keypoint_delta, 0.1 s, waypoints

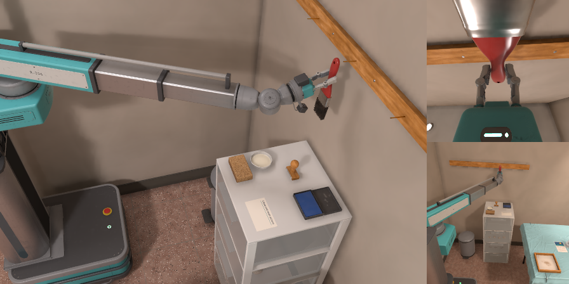R 355 760 996, 92 -30 27, -28 0 96, 26. Camera 1455, 1 73 69, 100 -1 0

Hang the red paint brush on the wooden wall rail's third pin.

R511503507493500525507500475
